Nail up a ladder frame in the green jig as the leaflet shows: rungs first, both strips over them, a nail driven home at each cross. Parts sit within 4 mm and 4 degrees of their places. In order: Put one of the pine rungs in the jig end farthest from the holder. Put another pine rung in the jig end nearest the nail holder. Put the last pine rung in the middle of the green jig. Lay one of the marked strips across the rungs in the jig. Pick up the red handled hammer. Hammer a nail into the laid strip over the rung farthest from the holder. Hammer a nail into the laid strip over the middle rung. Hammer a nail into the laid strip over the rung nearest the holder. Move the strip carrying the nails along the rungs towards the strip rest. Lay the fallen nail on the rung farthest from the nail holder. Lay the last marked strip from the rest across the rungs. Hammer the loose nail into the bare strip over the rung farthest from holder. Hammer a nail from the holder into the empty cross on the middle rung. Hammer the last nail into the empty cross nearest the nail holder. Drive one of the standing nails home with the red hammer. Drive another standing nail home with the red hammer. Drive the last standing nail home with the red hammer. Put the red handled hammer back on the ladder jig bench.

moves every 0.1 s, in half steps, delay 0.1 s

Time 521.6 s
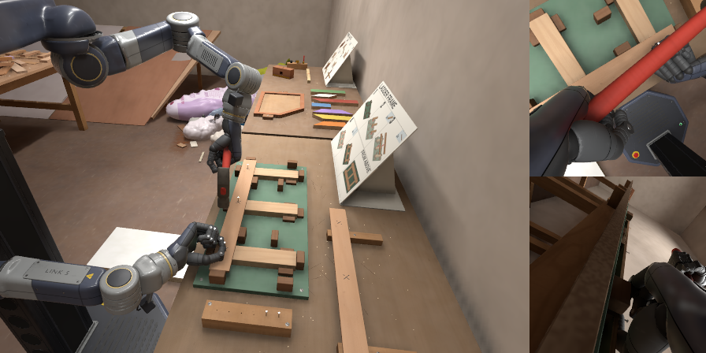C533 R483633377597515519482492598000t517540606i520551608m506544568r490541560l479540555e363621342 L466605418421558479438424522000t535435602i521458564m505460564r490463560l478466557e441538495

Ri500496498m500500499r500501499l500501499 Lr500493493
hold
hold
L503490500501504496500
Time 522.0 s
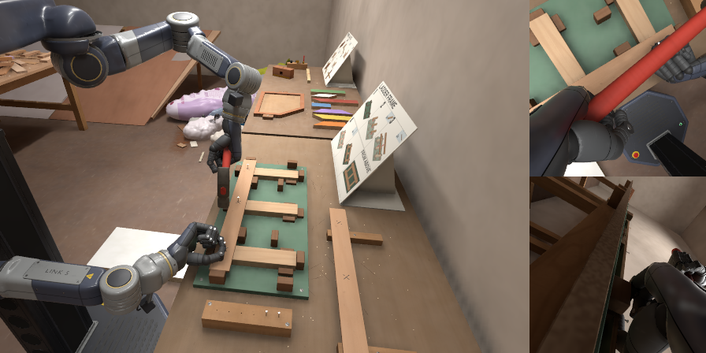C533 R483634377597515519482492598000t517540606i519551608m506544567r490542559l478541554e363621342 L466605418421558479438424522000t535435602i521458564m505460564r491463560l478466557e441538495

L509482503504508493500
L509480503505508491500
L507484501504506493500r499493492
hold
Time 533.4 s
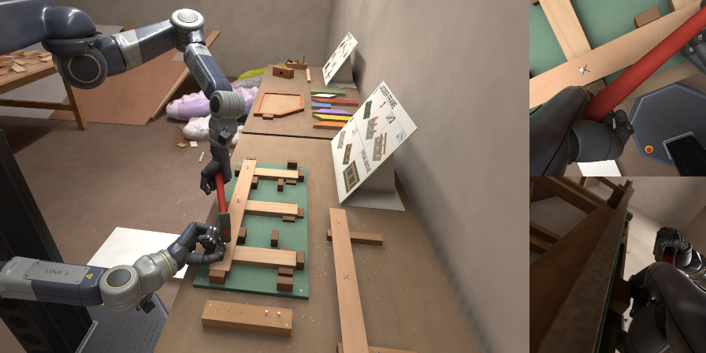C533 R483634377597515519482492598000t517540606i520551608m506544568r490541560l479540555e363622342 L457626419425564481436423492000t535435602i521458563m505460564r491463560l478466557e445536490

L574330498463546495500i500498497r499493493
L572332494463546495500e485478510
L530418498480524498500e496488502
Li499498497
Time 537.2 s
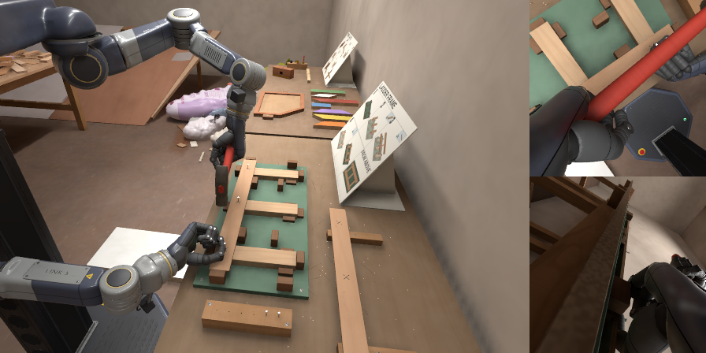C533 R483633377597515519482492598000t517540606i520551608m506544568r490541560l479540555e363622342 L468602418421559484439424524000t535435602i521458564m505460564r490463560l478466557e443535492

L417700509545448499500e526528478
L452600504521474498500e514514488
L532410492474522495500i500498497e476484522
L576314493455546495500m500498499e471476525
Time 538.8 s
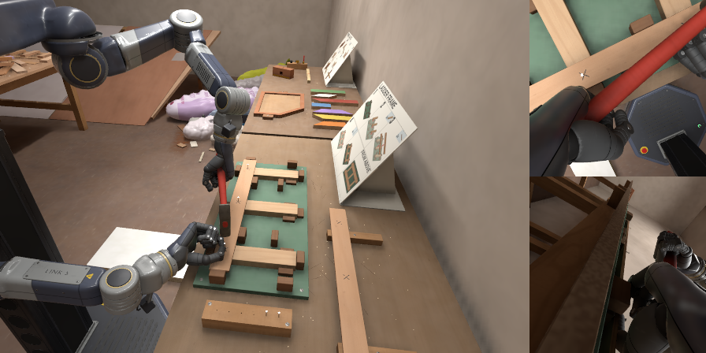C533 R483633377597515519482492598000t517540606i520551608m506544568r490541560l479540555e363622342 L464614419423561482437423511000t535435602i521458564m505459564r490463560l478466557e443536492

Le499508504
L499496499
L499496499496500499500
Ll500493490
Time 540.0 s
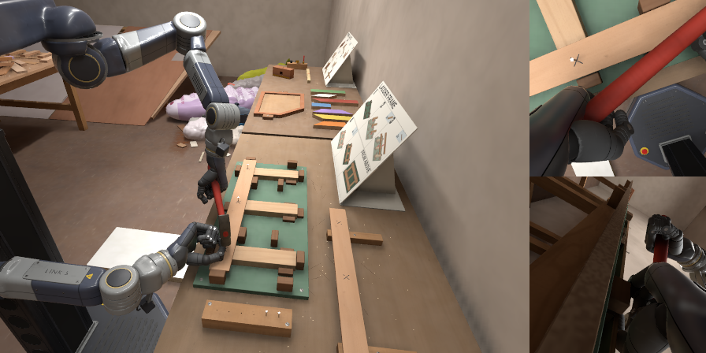C533 R483633377597515519482492598000t517540606i520551608m506544568r490541560l479540555e363622342 L458627419425563479436423496000t535435602i520458564m505460564r490463560l478466557e446538490

L554362493465536497500e483490515
L516448498483514498500i500499497l500493490e493500507
hold
Lr499493493
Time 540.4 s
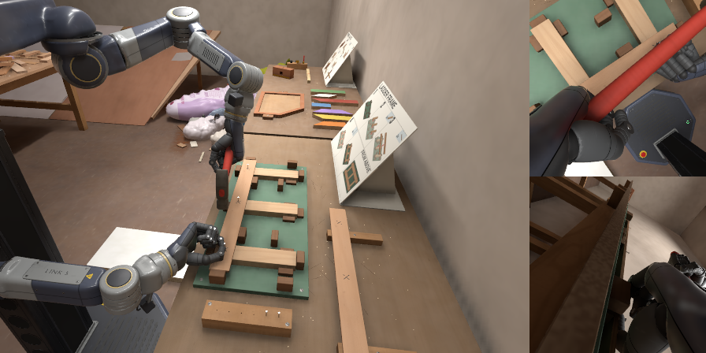C533 R483633377597515519482492598000t517540606i520551608m506544568r490541560l479540555e363622342 L467605418422560483438425523000t535435602i521458564m505460564r491463560l478466557e442534493

hold
L496498496494498500500l500493491
L493500496492496500500m500498499
hold
hold
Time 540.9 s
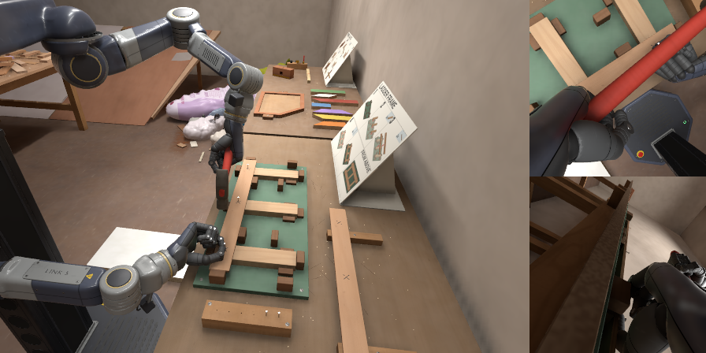C533 R483633377597515519482492598000t517540606i520551608m506544568r490541560l479540555e363622342 L466605418421559481438425523000t535435602i521458564m505460564r490463560l478466557e442535493

Li499499497r499493492
Lm500499498
Ll499493491
hold
L494514500500496497500r499493492
L463594507524476498500e506508497
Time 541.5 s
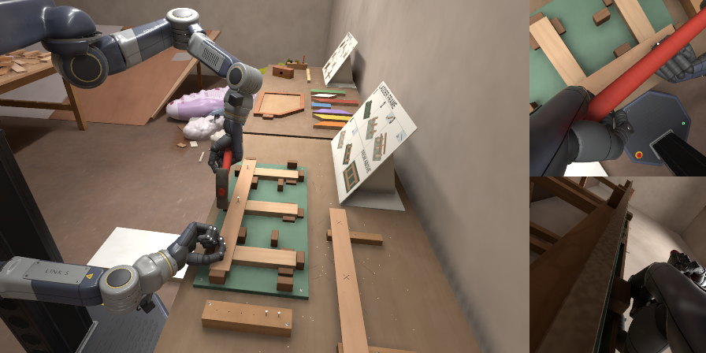C533 R483633377597515519482492598000t517540606i520551608m506544568r490541560l479540555e363622342 L466605418422559481438425523000t535435602i520458564m505460564r490463560l477466557e442535493

L430680513548458499500i500500496e532514470
L434658511544464498500i501499496l500493490e539516462
L499490499496500496500m500499498e490496510
L559344490456534497500r499493493e456482543
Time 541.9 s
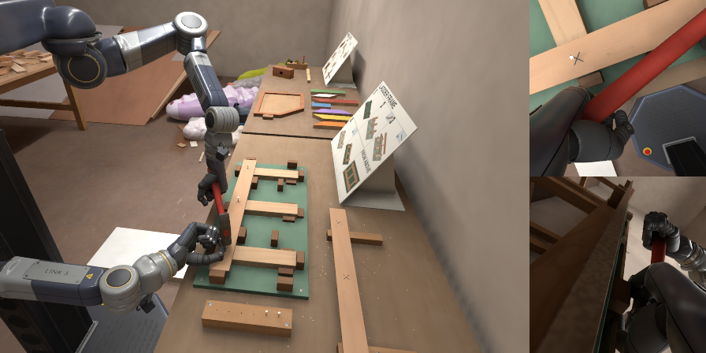C533 R483633377597515519482492598000t517540606i520551608m506544568r490541560l479540555e363622342 L456632420426564479436424491000t535435602i521459563m505460564r490464559l478465558e447538488

L566324489450542497500i500499497e468484528
L532400492470524496500i500499497e485496513
L506470497
hold
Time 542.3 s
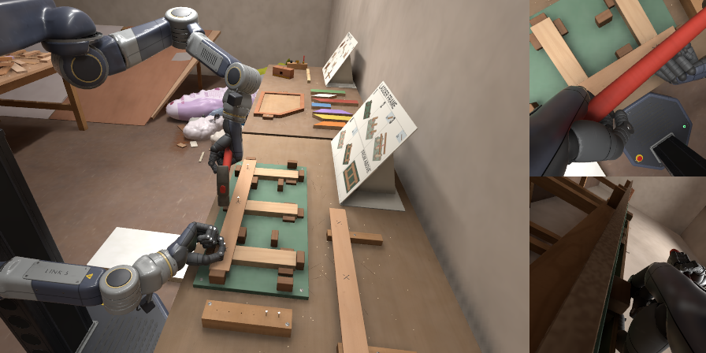C533 R483633377597515519482492598000t517540606i520551608m506544568r490541560l479540555e363622342 L466605418423560480437426523000t535435602i521458563m505459564r490463560l478466557e441535494

hold
L499500499499502501500
L498502496500502503500i500498498
hold
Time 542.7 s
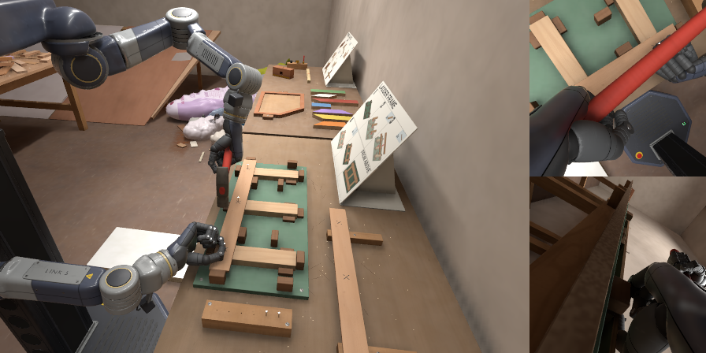C533 R483633377597515519482492598000t517540606i520551608m506544568r490541560l479540555e363622342 L466605418421559481438425523000t535435602i521458563m505459564r490463560l478466557e442535494

L499498499499500499500
hold
Lr500493493
hold
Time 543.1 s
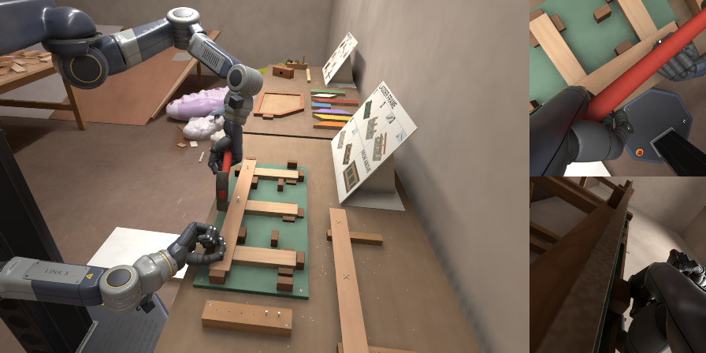C533 R483633377597515519482492598000t517540606i520551608m506544568r490541560l479540555e363622342 L466606418421558482439424522000t535435602i521458564m505459564r490463560l478466557e443535493

hold
L465592505524476498500i500499497l501493490e507506496
L427688510551452499500e535516467
L430664510544460498500e540520458
L499492499496502496500e492494509
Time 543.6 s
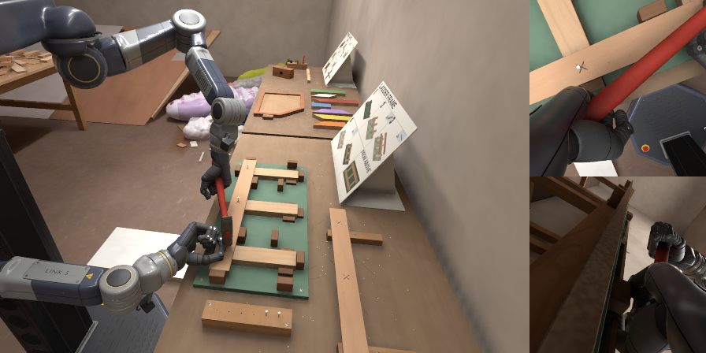C533 R483634377597515519482492598000t517540606i520551608m506544568r490541560l479540555e363622342 L457631419425563480438422490000t535435602i521458563m505460564r491463560l478466558e446537489

L558344494458536498500r499493493e458478541
L566324491452542498500m500500498e468486530
L534400494472524498500l499494490
hold
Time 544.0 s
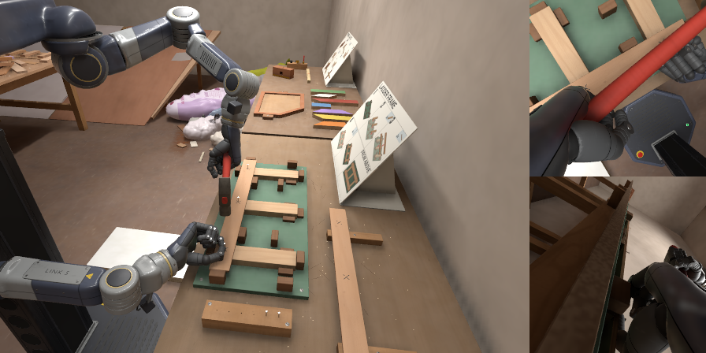C533 R483633377597515519482492598000t517540606i520551608m506544568r490541560l479540555e363622342 L466606418422559480437425521000t535435602i521458564m505460564r490463560l478466557e442534493

hold
L499496499496500499500
hold
hold
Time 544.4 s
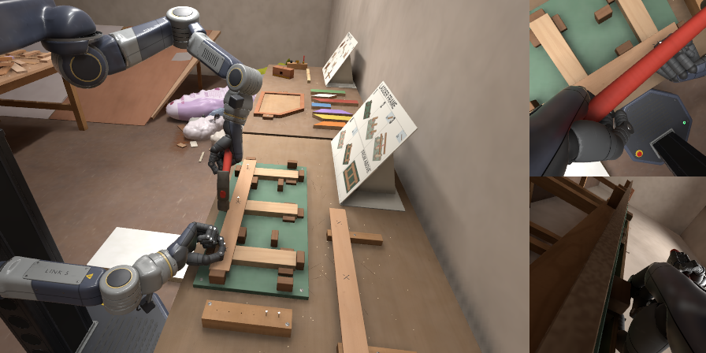C533 R483633377597515519482492598000t517540606i520551608m506544568r490541560l479540555e363621342 L466605418421559481438424522000t535435602i521458564m505460564r490463560l478466557e442534493

L462594505524478498500m500499498r499493492e510504490
L427690510551456499500e536516465
L431666511542462499500l500493490e540524461
L501490499493500496500e490498510
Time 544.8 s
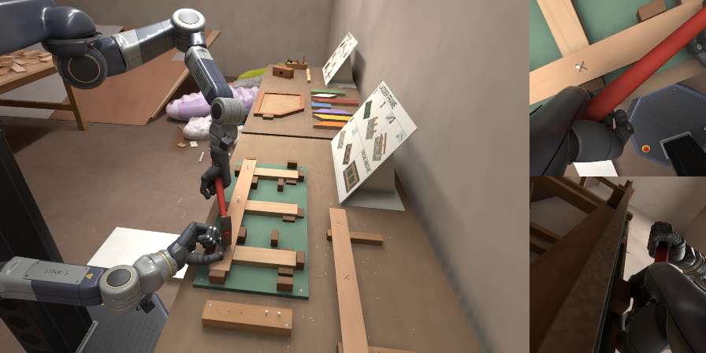C533 R483633377597515519482492598000t517540606i520551608m506544568r490541560l479540555e363622342 L457631419425563480437422491000t535435602i520458563m505460564r490464560l478466557e446536489

L559344493458536498500r499493493e457478542
L565324490453542497500e468488530
L532400492470524496500r499493493e483500517
Le494502506
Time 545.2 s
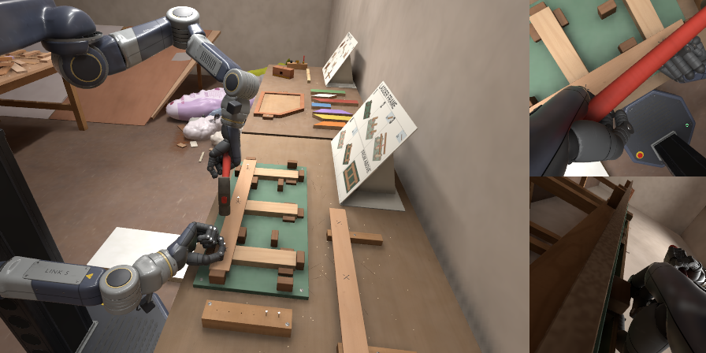C533 R483633377597515519482492598000t517540606i520551608m506544568r490541560l479540555e363622342 L466607418422560480437425521000t535435602i521458564m505460564r490463560l478466557e442534493

hold
hold
R499498499
L499496499i501499497
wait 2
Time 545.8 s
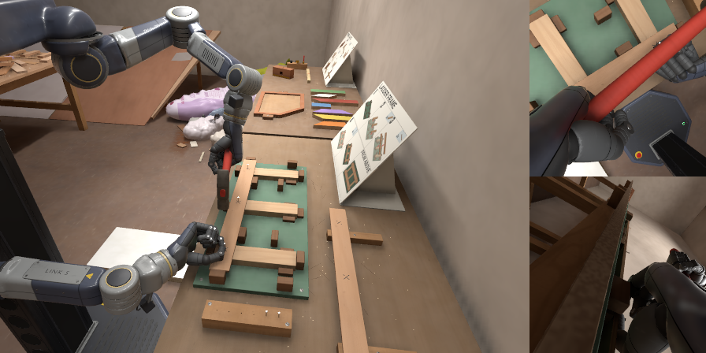C533 R483633377597516519482492598000t518540606i520551608m506544568r490541560l479540555e363622342 L466606418422559480438425522000t535435602i521458564m505460564r490463560l478466557e442534493

hold
R499500499t501502499i500498499 Li500499497
R497502500t499500500i500499500
Rt500498500i500502500
Rt500497500i500503500 Lm500498499
R499502499t501495500i500505500
Rt501493500i499509500m500500502r500500501l500500501 Li500499496
Rt501492501i499509500m500500504r500499503l500500502 Li499499496m500499498l499493490
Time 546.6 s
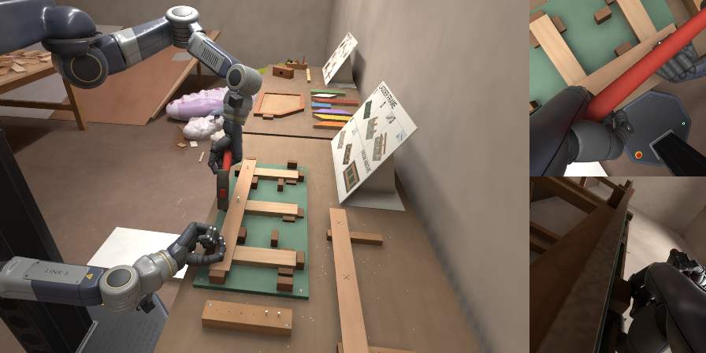C533 R483634377597515519482492598000t517537606i520554608m506544568r490541560l479540555e363622342 L466606418422559480438425522000t535435602i521458564m505459564r490463560l478466557e442534493

Rt501493501i499508500m500500505l500500503 Lr499493492
Ri498504500m500500504r500499503l500500502
Rt501500500i499499500r500500503l500499503
Rt501503499i500495499m500500499r500501500l500499500
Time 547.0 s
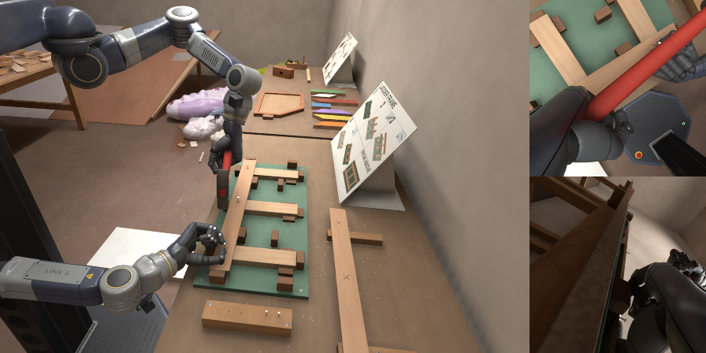C533 R483634377597515519482492598009t516530606i518564608m506544573r490540564l479540557e363622342 L466606418422559480438425523000t535435602i520458564m505459564r490463560l478466557e442534493

Rm500500497r500501498l500500498
Rt501503499m500500497r500500497l501500497 Li500499496
Rm500500497r500500497l501501498 Ll500493490
Rm500500497l500501498 Lm500499497
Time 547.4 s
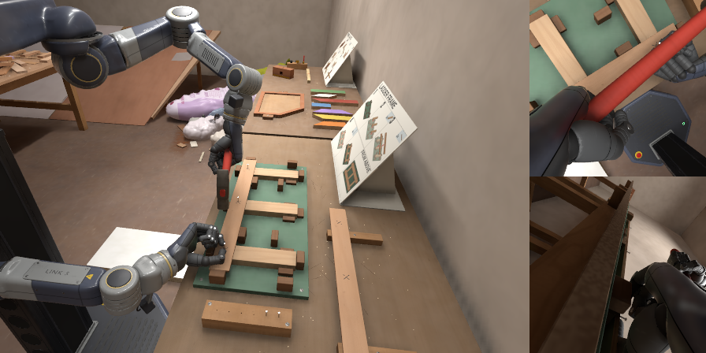C533 R483634377597515519482492598004t516532606i518559607m507544571r490541563l479539556e363622342 L466606418422559480438425522000t535435602i520458564m505459564r490463560l478466557e442534493

Ri500499500 Li501500496
Rt502502500r499501499
Lm500499498
R496498499t501501500
R493496499i500501500m500500501r500500501l501500501 Li500499497
R487494499m500500502r500499502
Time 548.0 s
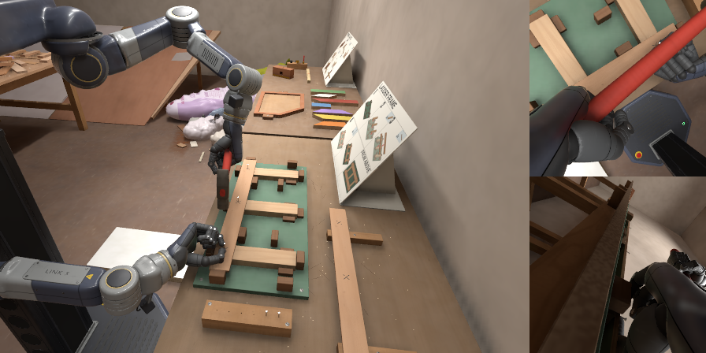C533 R482634377597515519482492598002t516535605i518559607m507544568r490541560l478540555e363622342 L466606418422559480438425522000t535435602i521458564m505460564r490463560l478466557e442534493

R482494496m500500503l501499502
R476490491t501498501i500501501m500500505r500499505l500499504
R470484485m500500505
R467482482m500500502r500500502 Lr500493492
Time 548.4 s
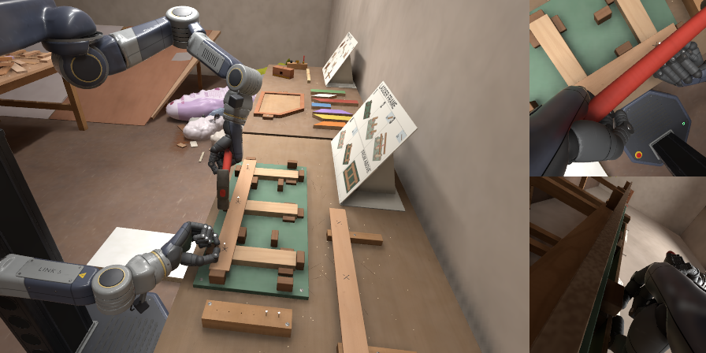C533 R479632376597515519482492598002t517535605i518560607m507543571r490540563l479539557e359621344 L466606418422559480438425522000t535435602i521458564m505460564r490463560l478466557e442534493

R467480480m500500501r500500501
R476484482
R490492490
Li499499497
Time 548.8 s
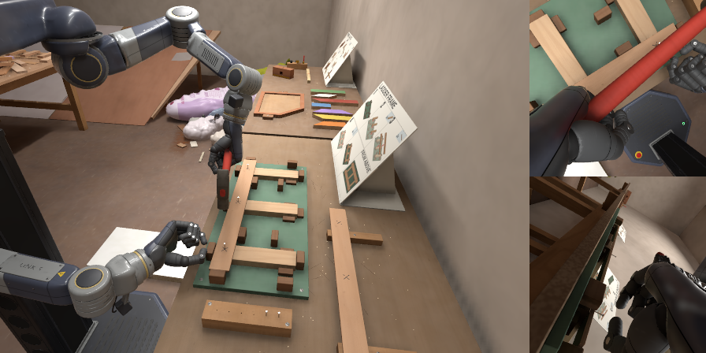C533 R473629373597515519482492598004t518533606i518560608m507543574r490540566l478539559e354618347 L466606418422559480438425522000t535435602i521458564m505460564r491463560l478466557e442534493

R499498499 Lr499493492
hold
L499494499
L500490497494502497500
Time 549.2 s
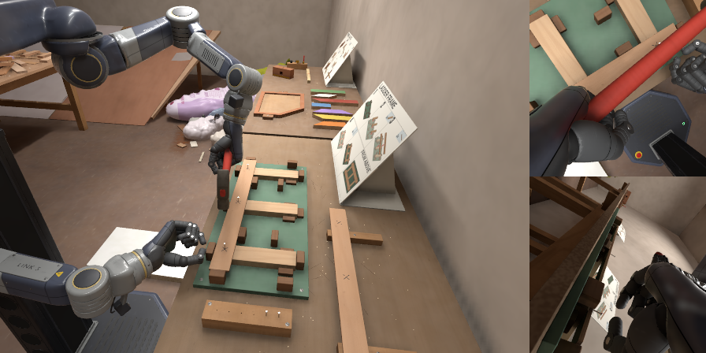C533 R472628372597515519482492598004t518533606i518560608m507543574r490540566l478539559e354618347 L466606418421559480438425522000t535435602i520458564m505460564r490463560l478466557e442534493

L500488497i500499496
hold
L499496499i501499496
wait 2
L463594507523478499500e507508496
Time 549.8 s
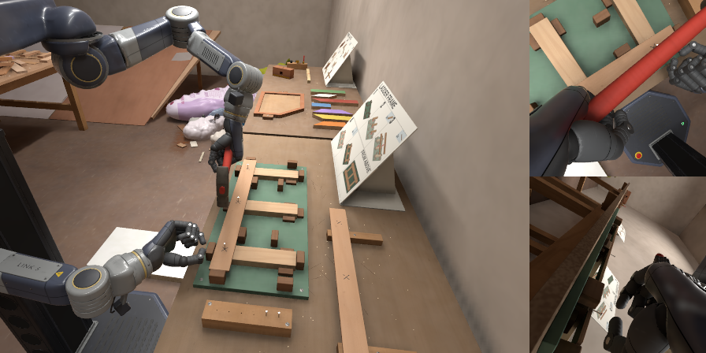C533 R472628372597515519482492598004t518533606i518560608m507543574r490540566l478539559e354618347 L466604418422559481438425524000t535435602i521458564m505460564r490463560l478466557e442534493

L427690513551456499500e535514467
L431664511545462499500i500499497e540516461
L500490497496500496500e492496509
L558342492456536497500m500499499r499493493e457482542
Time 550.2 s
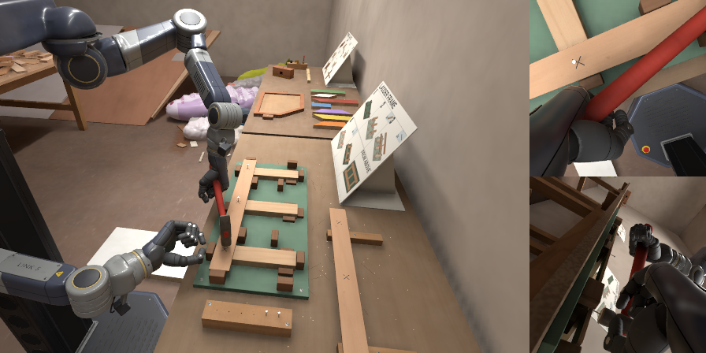C533 R472628372597515519482492598004t518533606i518560608m507543574r490540566l478539559e354619347 L456632419426564479437423490000t535435602i521459563m505460564r490464559l478466557e447537488

L565322490450542497500e467490532
L531402494470524496500e485496513
L506472497e496502504
hold
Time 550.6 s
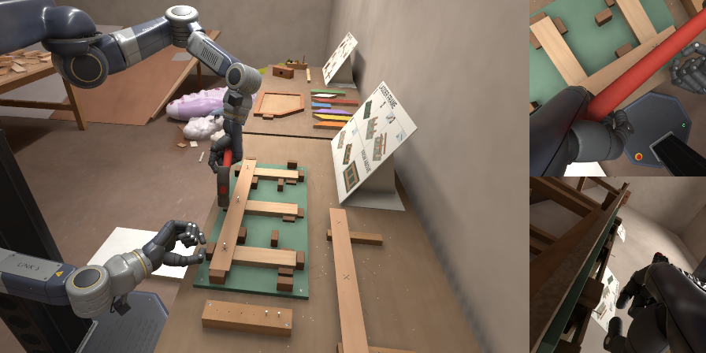C533 R472628372597515519482492598004t518533606i518560608m507543574r490540566l478539559e354619347 L467605418422560480437426524000t535435602i521458563m505460564r490463560l478466557e441533493

hold
Li500498497
L499496499496500499500
L496492496497500497500
L491486495501500496500e494500506
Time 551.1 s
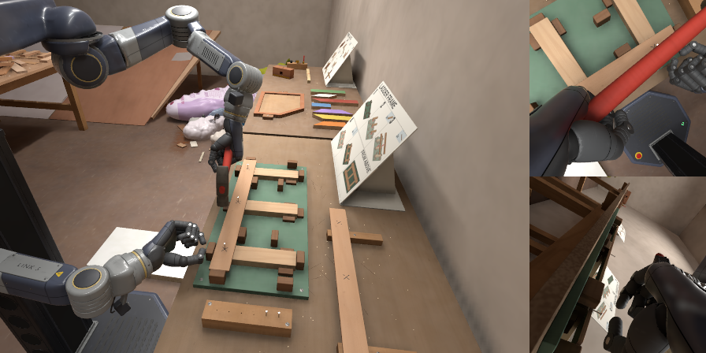C533 R472628372597515519482492598004t518533606i518560608m507543574r490540566l478539559e354618347 L466604418422559480438425524000t535435602i521458564m505460564r490463560l478466557e442534493

L490486496503502494500
hold
hold
hold
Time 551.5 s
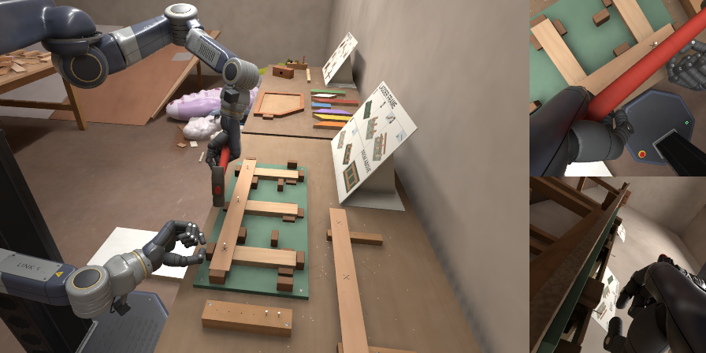C533 R472628372597515519482492598004t518533606i518560608m507543574r490540566l478539559e354618347 L465603417423561483437426522000t535435602i521458564m505460564r490463560l478466557e441532493

L463592504523476499500
L427688507550452500500e537520467
R499500499 L428664506541460500500e543520458
L500490497496502496500i499499497l500493491e492494509
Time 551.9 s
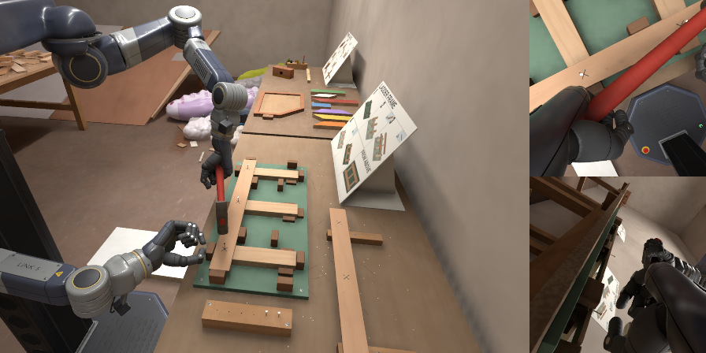C533 R472628372597515519482492598004t518533606i518560608m507543574r490540566l478539559e354618347 L458624419425564482436423495000t535435602i521458564m505460564r490463560l478466557e446535489

L561342494459538497500e456480543
L568322493453542497500i500499498r499493493e465482531
L532402498472524498500i500499497
L507472498490508499500
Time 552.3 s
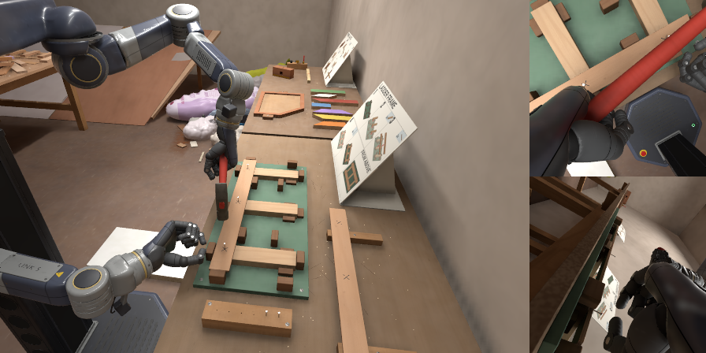C533 R472628372597515519482492598004t518533606i518560608m507543574r490540566l478539559e354618347 L465606417423562482436425517000t535435602i520458564m505460564r490463560l478466557e442532493

L499494499496502499500
hold
L499496499i501499497m501499498l500493490
L496496499496498499500
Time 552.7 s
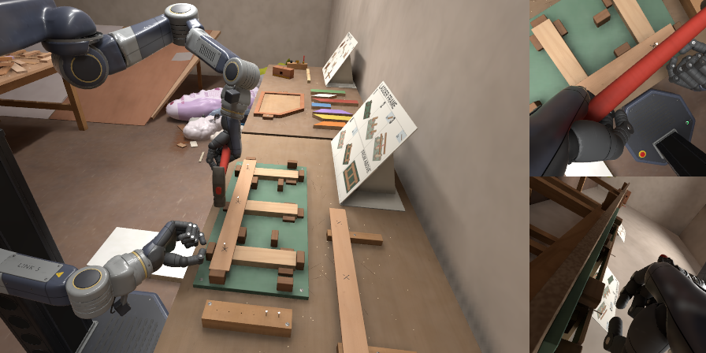C533 R472628372597515519482492598004t518533606i518560608m507543574r490540566l478539559e354618347 L466603418423561483437426522000t535435602i520458564m505460564r490463560l478466557e441532493

L486492500496492499500e482514522
L475486501496486496500e470518532
L465480502494480494500m499499497e457522542
L463478504494478494500e454518539
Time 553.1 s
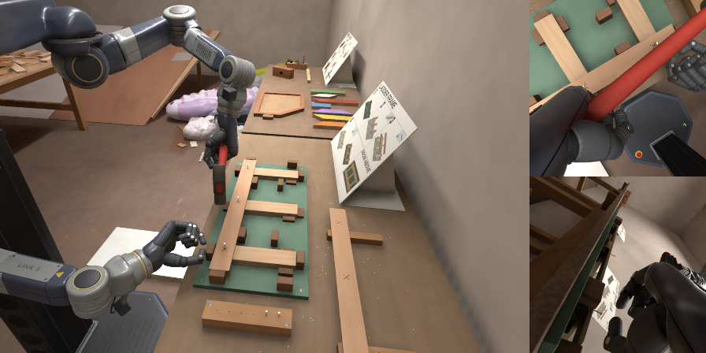C533 R473629372597515519482492598004t518533606i518560608m507543574r490540566l478539559e354619347 L463601418424561478435426518000t535435602i521458564m506460564r490463560l478466557e439534496

L472482503494484494500e461508529
L480488500494490497500m500499498
L491492497494494497500i500499496
Ll499493490
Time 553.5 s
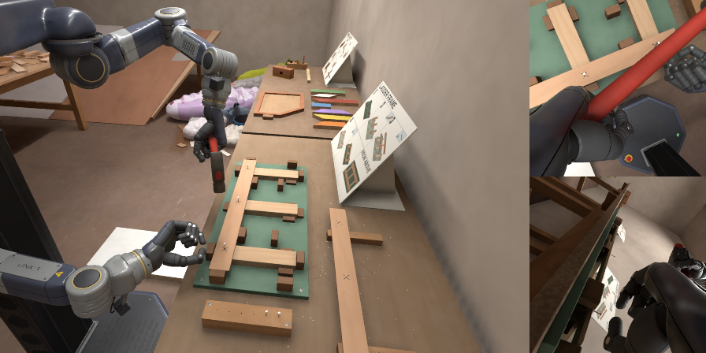C533 R472628372597515519482492598004t518533606i518560608m507543574r490540566l478539559e354619347 L457598418429562468432428511000t535435602i521458564m505460564r490463560l478466557e431535502

hold
L497498500
hold
hold
L501592493528500505500r500493492l500493490
